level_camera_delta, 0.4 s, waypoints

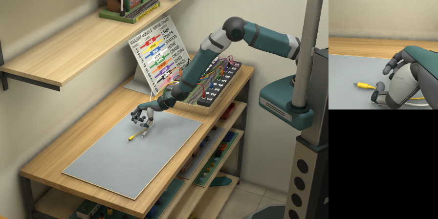R -110 1226 1876, -42 77 -48, -75 0 66, 11, tips 18 29 106, 18 66 107, 7 44 75. Base. Camera 2102, 0 52 85, 100 0 0

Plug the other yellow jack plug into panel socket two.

R469542462501493499501t500500501i500500500m500500500
